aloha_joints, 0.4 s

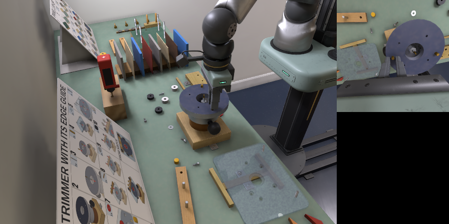R joints -37 37 -10 86 7 59 34, 545 287 160, 0 0 -100, -17 -99 0, 13. Torso joints 526. Base. Camera 837 805 641, -22 -72 -66, -94 33 -5
[-0.638, 0.638, -0.181, 1.493, 0.129, 1.023, 0.598, 0.12, 0.526, 0.000, 0.000, 0.000]

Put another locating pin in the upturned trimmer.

[-0.637, 0.642, -0.180, 1.493, 0.129, 1.019, 0.598, 0.00, 0.526, 0.000, 0.000, 0.000]
